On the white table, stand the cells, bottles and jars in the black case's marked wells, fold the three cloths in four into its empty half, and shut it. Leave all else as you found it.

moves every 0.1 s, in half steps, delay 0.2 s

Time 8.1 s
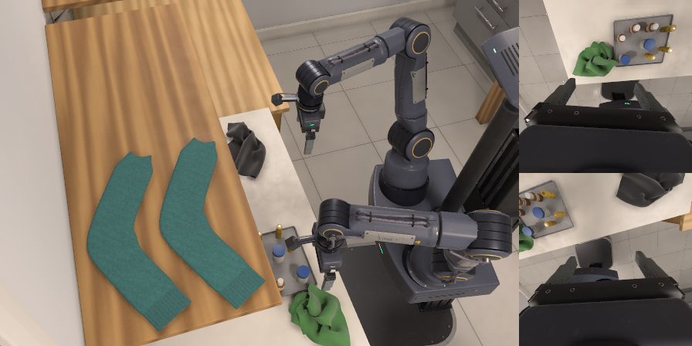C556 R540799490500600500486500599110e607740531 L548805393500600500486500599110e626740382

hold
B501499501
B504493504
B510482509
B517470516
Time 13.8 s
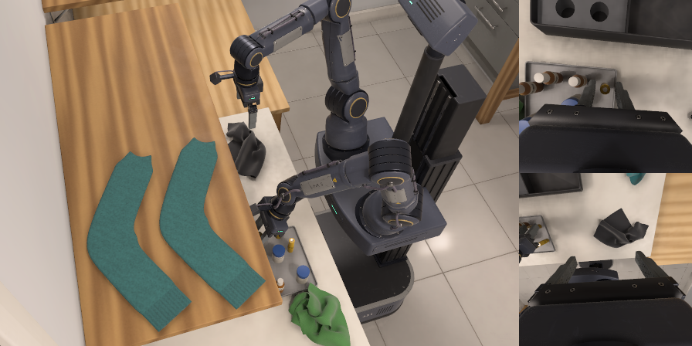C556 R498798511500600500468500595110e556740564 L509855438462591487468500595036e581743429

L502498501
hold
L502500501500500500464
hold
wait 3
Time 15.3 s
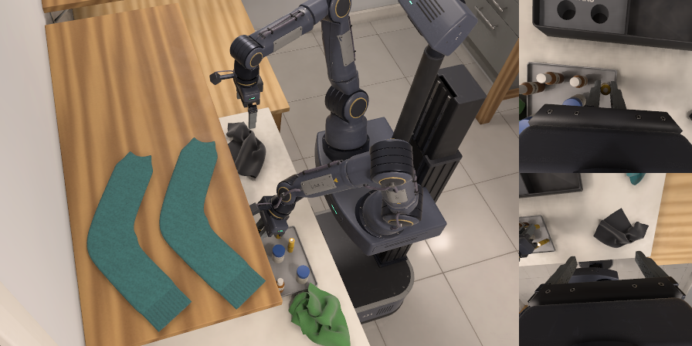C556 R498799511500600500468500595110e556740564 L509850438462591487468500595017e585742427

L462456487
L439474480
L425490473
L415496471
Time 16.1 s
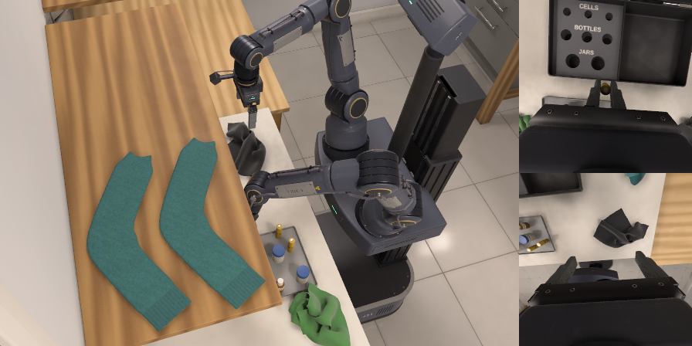C556 R498798511500600500468500595110e556740564 L482841428462592487468500595017e572748424

L417496472
L418496473
L417498470
L417498472
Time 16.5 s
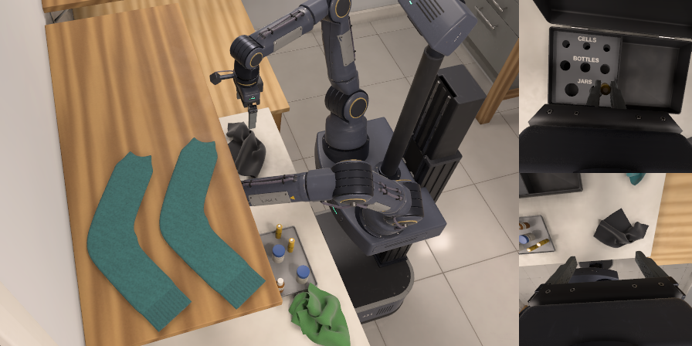C556 R498798511500600500468500595110e556740564 L464840422462592487468500595017e559758423

L421502471
L440510478
L462522487
L483526494
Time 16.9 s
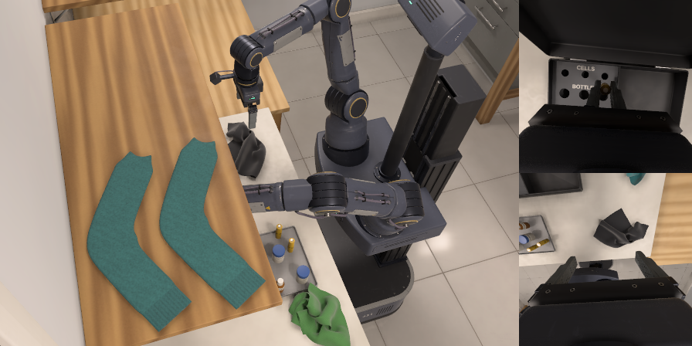C556 R498799511500600500468500595110e556740564 L447842416462592488468500595017e546771423

L495526496
L503516499
hold
hold
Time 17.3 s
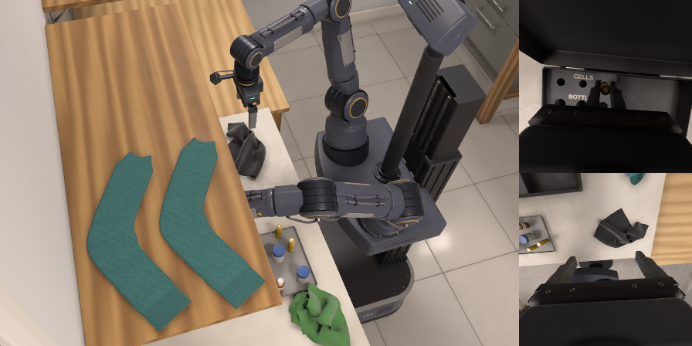C556 R498798511500600500468500595110e556740564 L445847416462591487468500595017e544775423

hold
L502498501
L500502500
L500506500
L500508500
L502510501
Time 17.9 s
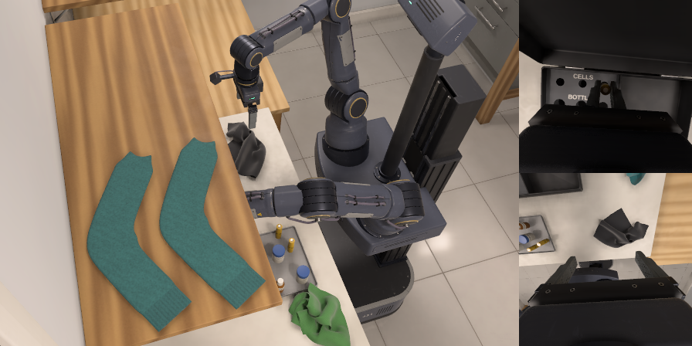C556 R498798511500600500468500595110e556740564 L445848416462591487468500595017e544775423

L502510501
L502510501
L503510499
L503510499
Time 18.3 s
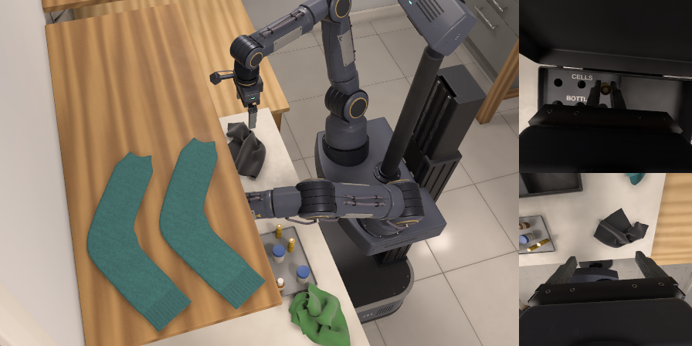C556 R498798511500600500468500595110e556740564 L444850416462591487468500595017e543776423

L502508501
L502508501
L502508501
L502508501
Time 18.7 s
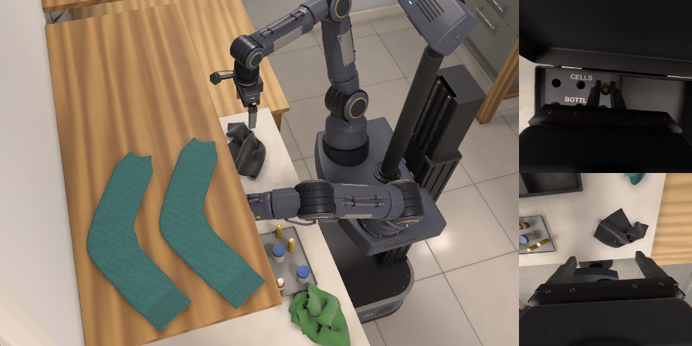C556 R498798511500600500468500595110e556740564 L444853416462591487468500595017e543777423

L502508501
L502510501
L502510501
L503508499
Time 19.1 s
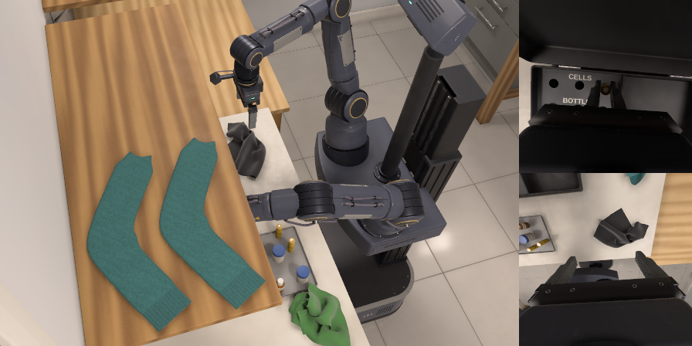C556 R498798511500600500468500595110e556740564 L444855416462591487468500595017e542778423

L503504499
L502498501
hold
hold
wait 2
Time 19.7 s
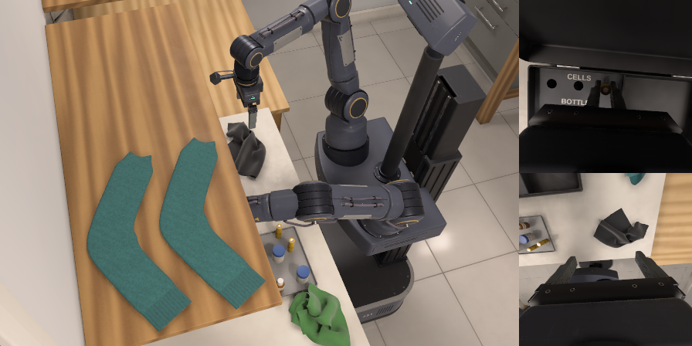C556 R498798511500600500468500595110e556740564 L444856416462591487468500595017e542778423

hold
L503498499500500500513
hold
hold
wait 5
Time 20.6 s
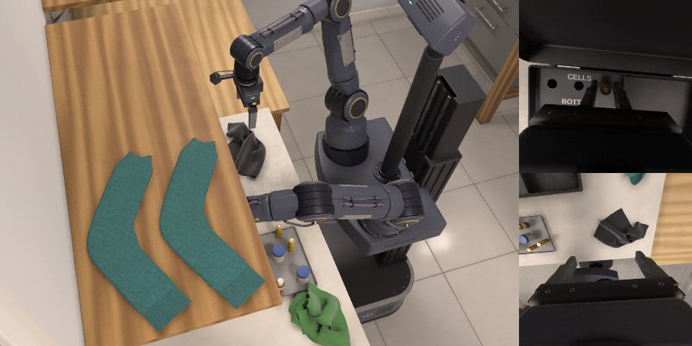C556 R498798511500600500468500595110e556740564 L444856415462591487468500595030e542778423

L502486501
L502470501
L504454501
L508446503
L530456510
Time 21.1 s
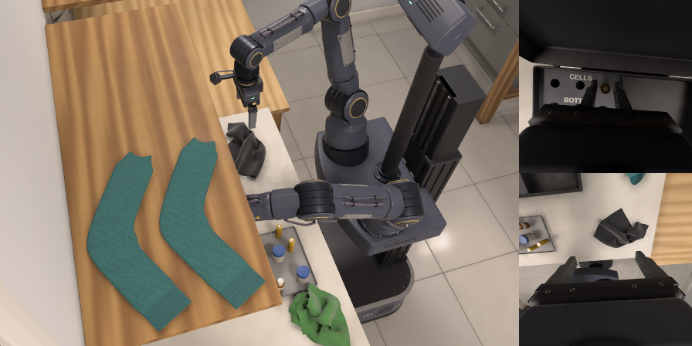C556 R498798511500600500468500595110e556740564 L444850416462591487468500595030e543776423

L554470520
L573482527
L581494529
L583500528
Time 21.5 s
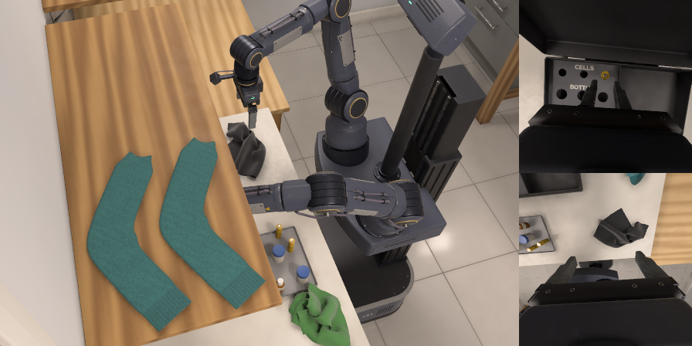C556 R498798511500600500468500595110e556740564 L454843419461591487468500595030e552765423

L585498529500500500503
L587498531
L587498531501500498500
L587500531
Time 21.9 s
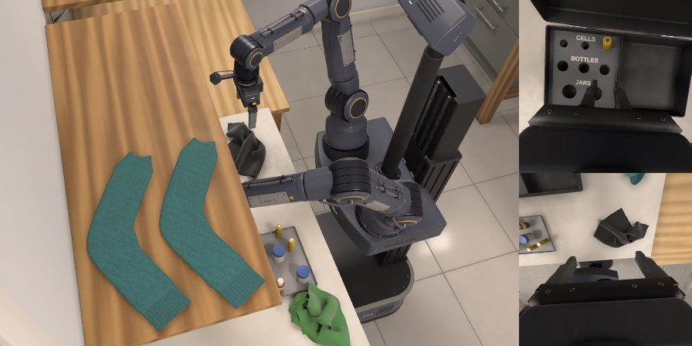C556 R498798511500600500468500595110e556740564 L472843426461591487468500595030e564753425

L587500531
L587498531
L585498531
L587498531
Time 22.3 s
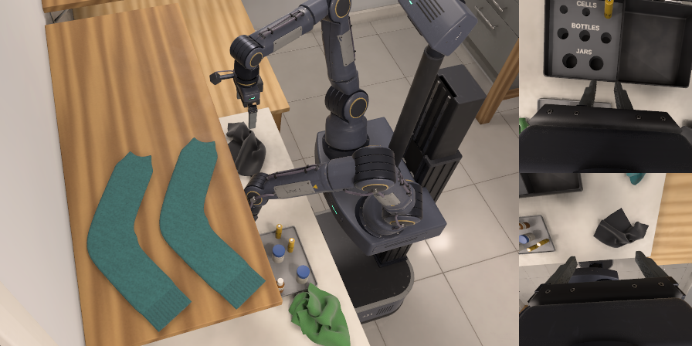C556 R498798511500600500468500595110e556740564 L491843432461591487468500595033e577745427

L585498531
L583500530
L583500530
L577504528
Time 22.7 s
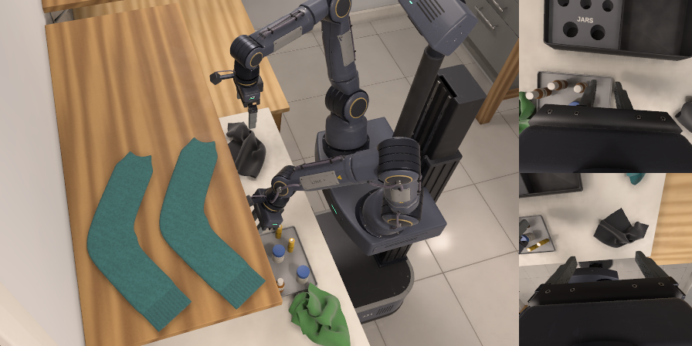C556 R498798511500600500468500595110e556740564 L509843439461591487468500595033e589740429

L568510525
L547524516
L527536509
L511542504e466504508
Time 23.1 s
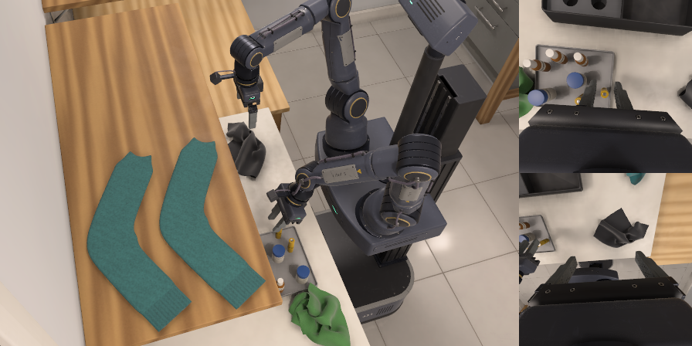C556 R498798511500600500468500595110e556740564 L523846444461591487468500595033e597738429

L506540502
L502530501
L501520503
L502510501
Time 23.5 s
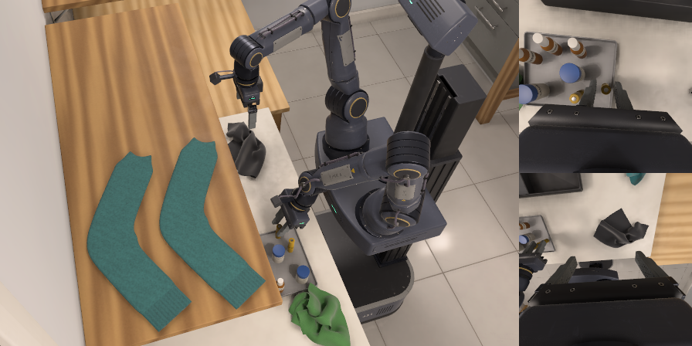C556 R498799511500600500468500595110e556740564 L524854444462592487468500595033e590739432

hold
hold
L502500501500500500467
hold
hold
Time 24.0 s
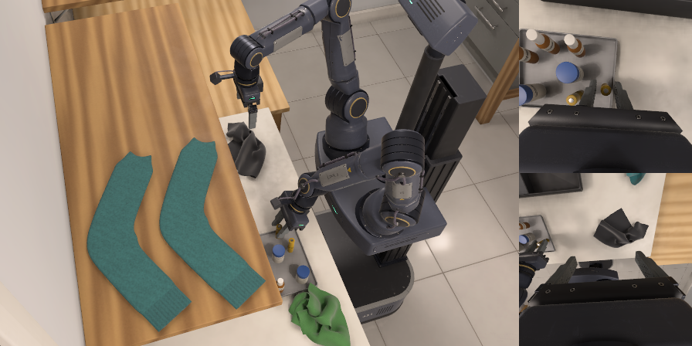C556 R498798511500600500468500595110e556740564 L524856444462592487468500595033e589739433

hold
hold
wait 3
L503486499
L503470499
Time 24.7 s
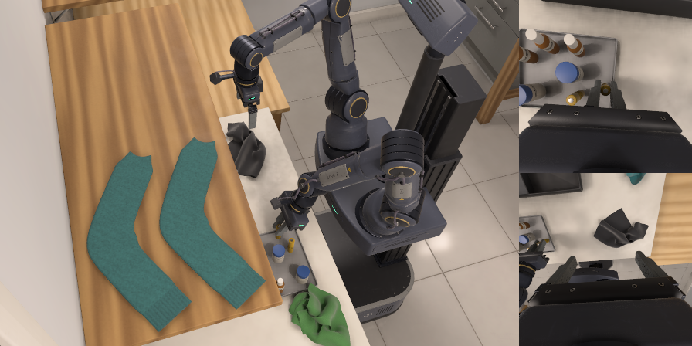C556 R498798511500600500468500595110e556740564 L524856445462592487468500595017e588739433

L502452501
L498444499
L486444491
L468452481
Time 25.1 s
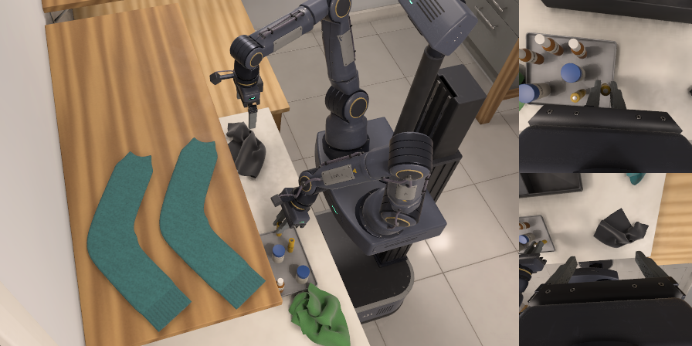C556 R498798511500600500468500595110e556740564 L524849444462592487468500595017e597738429

L446472471
L432488463
L424498456
L422498455
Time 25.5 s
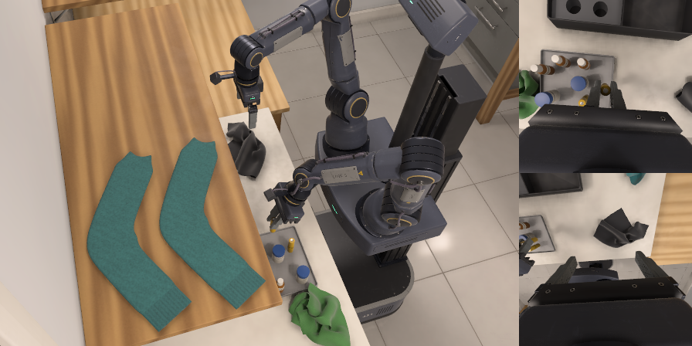C556 R498798511500600500468500595110e556740564 L515841440462592488468500595017e594739427

L425498458
L425498458
L424498457
L424498457
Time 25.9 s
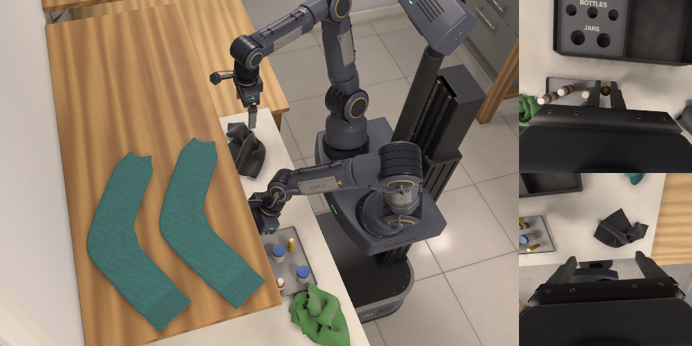C556 R498798511500600500468500595110e556740564 L498841430462592487468500595017e582743425

L424498456
L426498456
L424498457
L425498458
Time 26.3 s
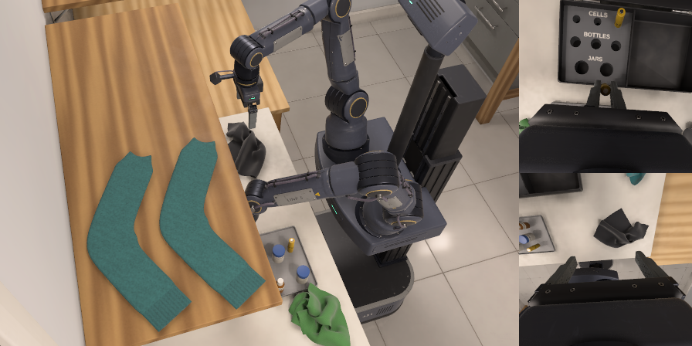C556 R498798511500600500468500595110e556740564 L481841421462592487468500595017e570750422

L424498457
L422498457
L424500457
L431502460
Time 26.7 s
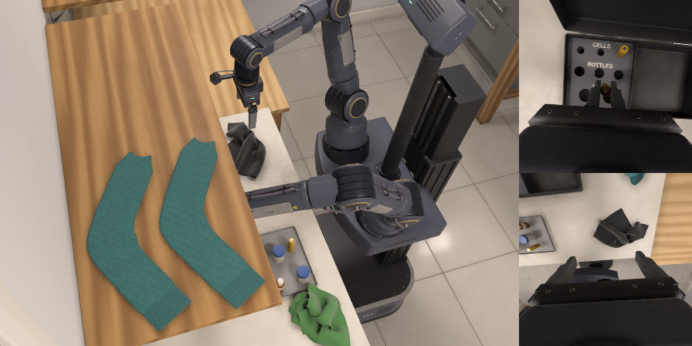C556 R498798511500600500468500595110e556740564 L464841411462592488468500595017e558760419

L448510468
L465520480
L482526490
L494526498
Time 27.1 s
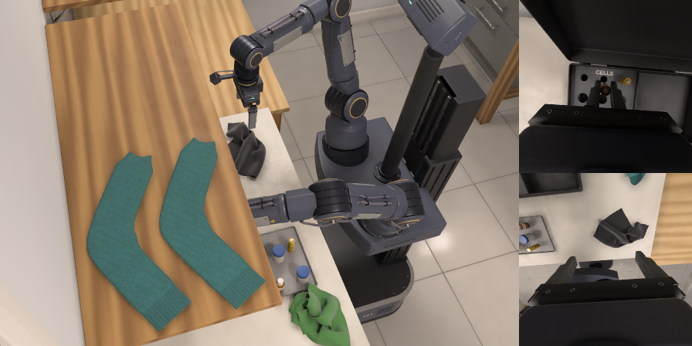C556 R498798511500600500468500595110e556740564 L450843403462592488468500595017e548772418

L502514501
hold
hold
L502498501
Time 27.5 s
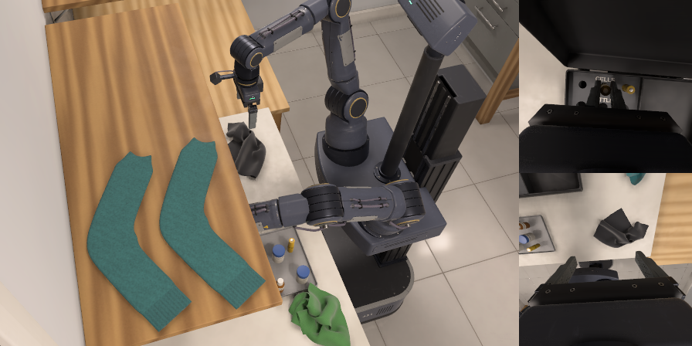C556 R498798511500600500468500595110e556740564 L449847403462592487468500595017e547774418

L502500501
L502504501
L502506501
L502508501
L504510501
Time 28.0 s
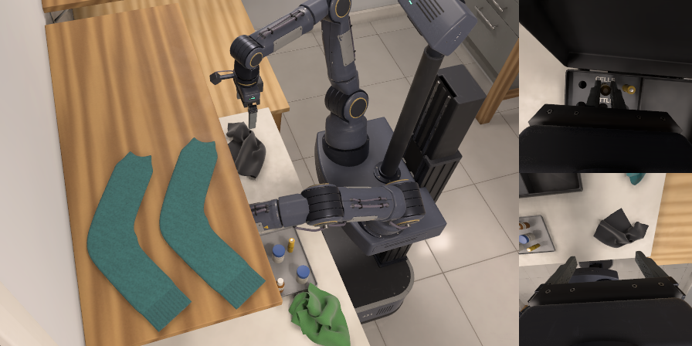C556 R498798511500600500468500595110e556740564 L449848403462592487468500595017e547774418

L504510501
L502508501
L500508500
L503508499
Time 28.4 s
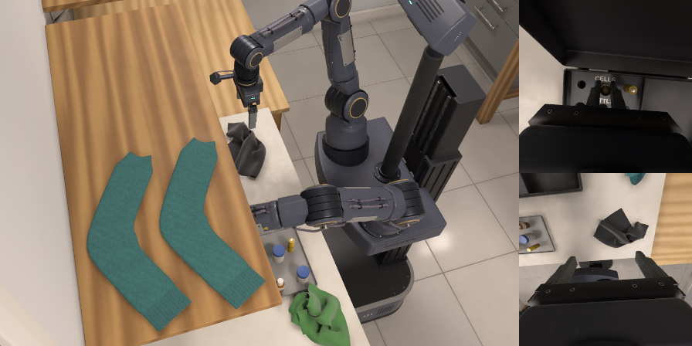C556 R498798511500600500468500595110e556740564 L449850403462592487468500595017e546775418

L503508499
L502508501
L502510501
L502510501
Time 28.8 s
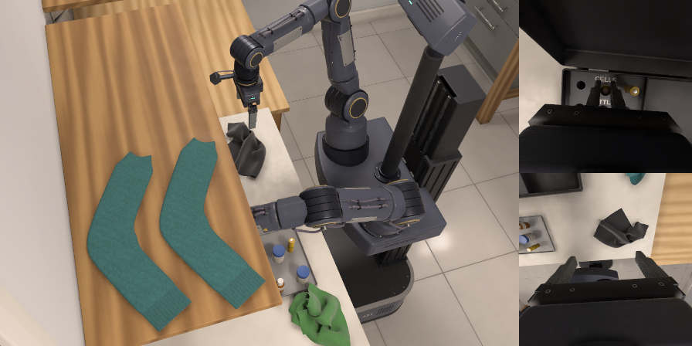C556 R498798511500600500468500595110e556740564 L449853403462592487468500595017e546776418

L502508501
L502508501
L502508501
L502508501
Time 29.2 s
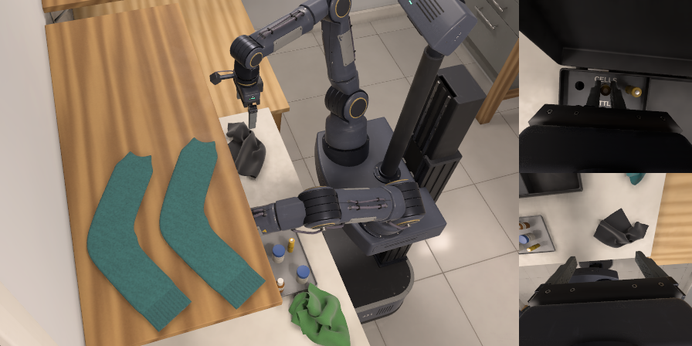C556 R498798511500600500468500595110e556740564 L449855403462592487468500595017e545776418

L504504501
hold
L502498501
hold
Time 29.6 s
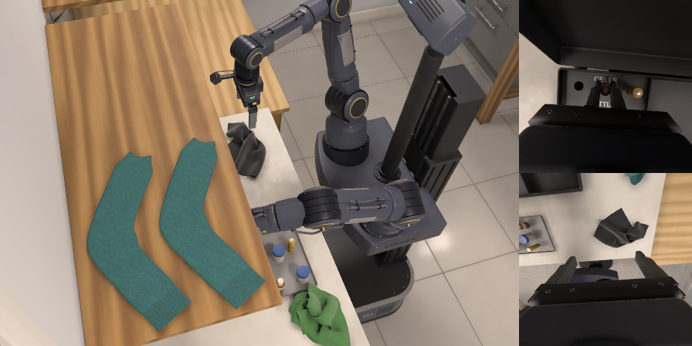C556 R498798511500600500468500595110e556740564 L449856403461591487468500595017e545776418

hold
hold
hold
hold
L502498501500500500513
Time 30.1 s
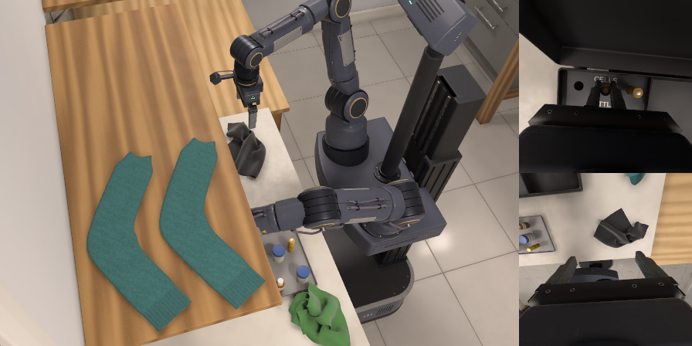C556 R498798511500600500468500595110e556740564 L449856403462592487468500595017e545777418

hold
hold
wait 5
L503486499
L504472499
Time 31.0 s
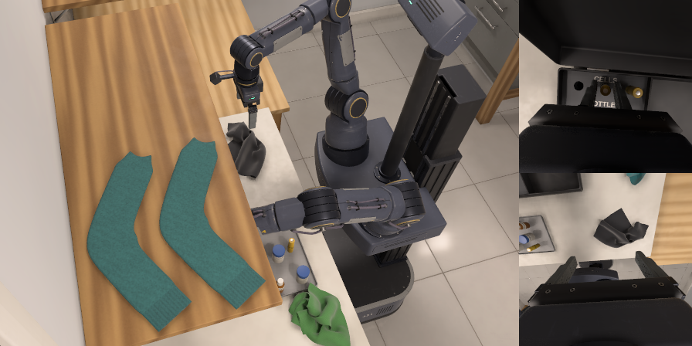C556 R498798511500600500468500595110e556740564 L449856403462592487468500595030e545777418

L504454501
L507448504
L526454511
L549468518
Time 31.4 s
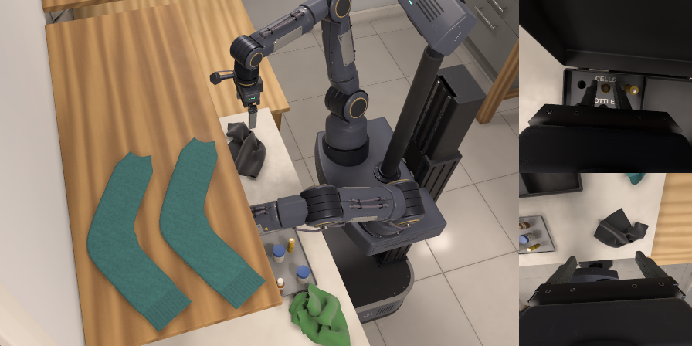C556 R498798511500600500468500595110e556740564 L449848403462592487468500595030e547773418

L568482523
L579494529
L583500530500500500500
L583500528500500500503
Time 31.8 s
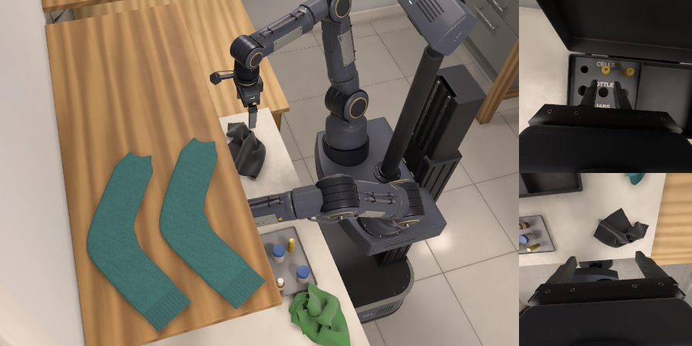C556 R498798511500600500468500595110e556740564 L462844408462591487468500595030e558761419

L583498530
L581498529
L581500529
L585500531
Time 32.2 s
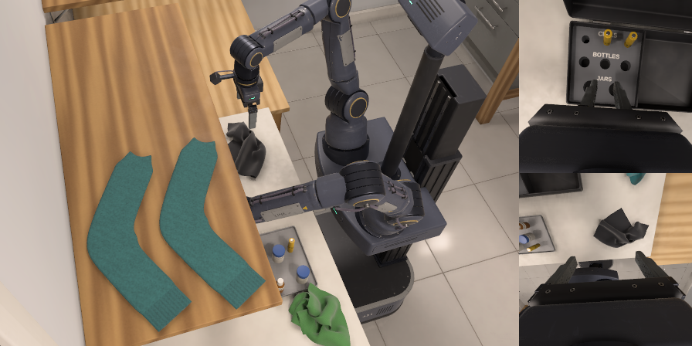C556 R498798511500600500468500595110e556740564 L479844414461591487468500595033e570751421

L583498530500500500500
L581498529
L581500529
L581500529
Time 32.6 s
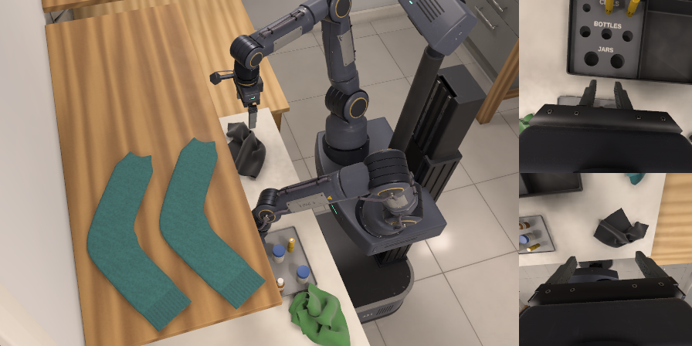C556 R498798511500600500468500595110e556740564 L497844420461591487468500595033e583743424

L581500529
L583500530
L583500530
L581500529
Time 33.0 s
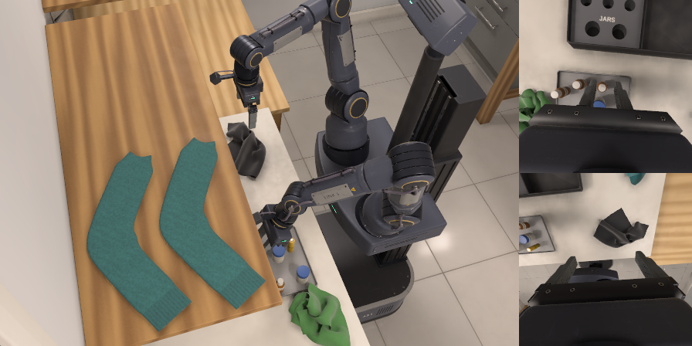C556 R498798511500600500468500595110e556740564 L515844427461591487468500595033e596739425

L573504527
L562512523
L541526516
L523538508
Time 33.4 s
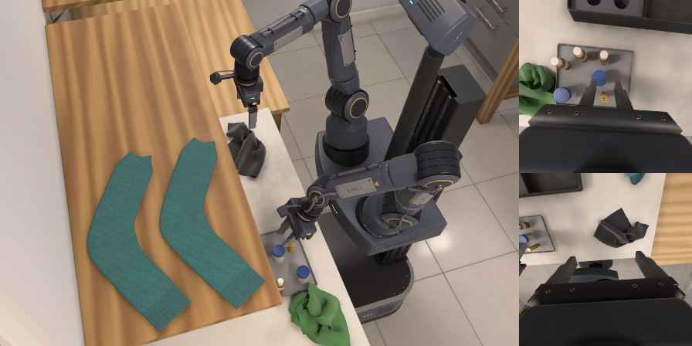C556 R498798511500600500468500595110e556740564 L530845432461591487468500595033e608738425

L509540503
L504538501
L502530501
L502520501
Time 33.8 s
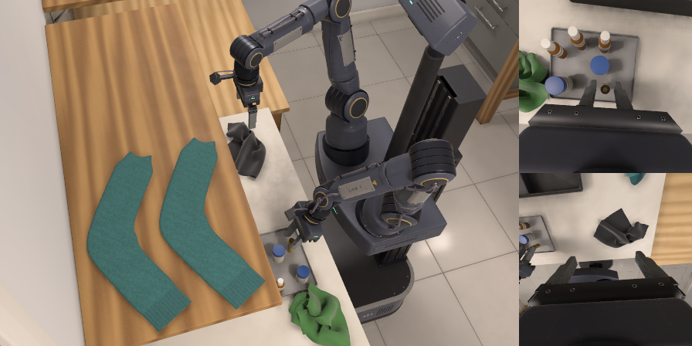C556 R498798511500600500468500595110e556740564 L533853433461591487468500595033e601738426

L502510501
hold
hold
hold
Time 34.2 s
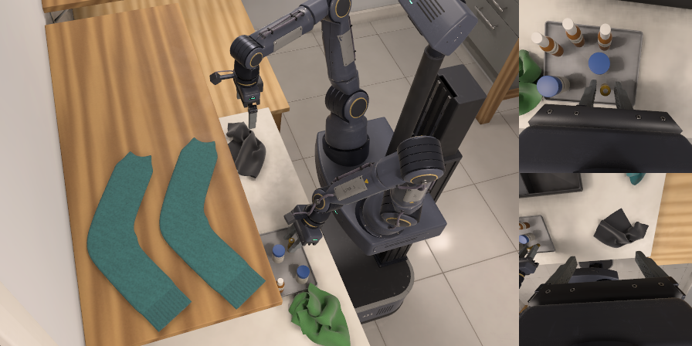C556 R498798511500600500468500595110e556740564 L533856433461591487468500595033e598738428

L502498501500500500467
hold
hold
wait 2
L502500501
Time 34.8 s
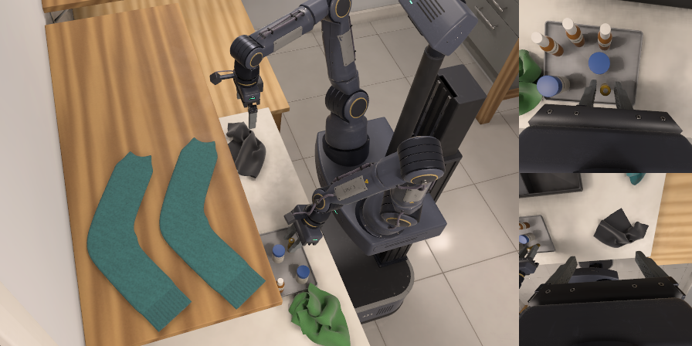C556 R498798511500600500468500595110e556740564 L533856433461591487468500595022e598738428

hold
hold
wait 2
L502488501
L502472501
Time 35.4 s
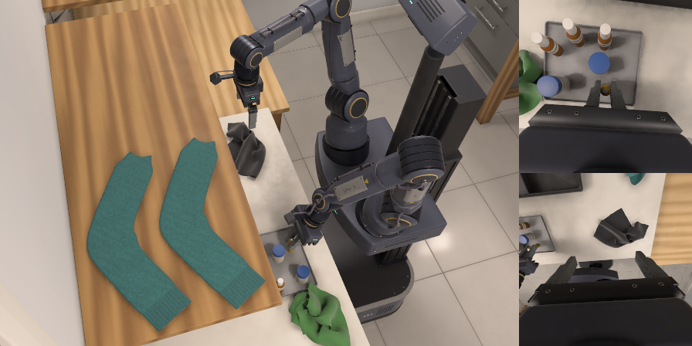C556 R498798511500600500468500595110e556740564 L533856433461591487468500595017e598738428

L500454500
L500442500
L500430500
L494424498
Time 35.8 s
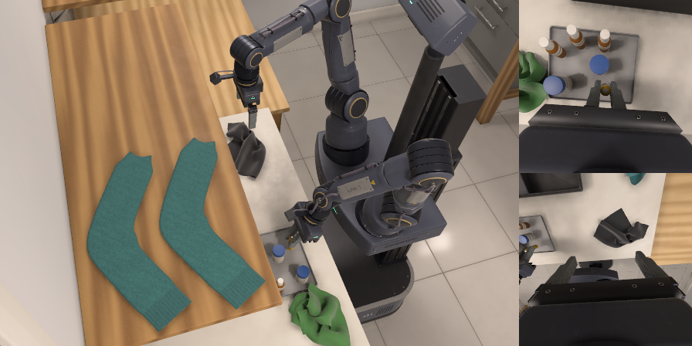C556 R498798511500600500468500595110e556740564 L533849433461591487468500595017e608738425

L477440492
L455462483
L436482470
L431496462
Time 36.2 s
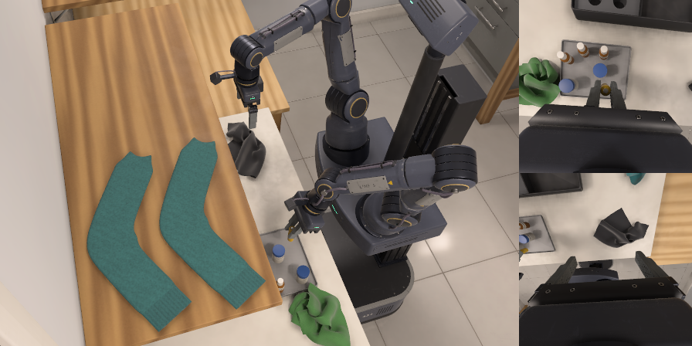C556 R498798511500600500468500595110e556740564 L529836432461591487468500595017e614739423

L425500458
L425500458
L425500458
L427500459
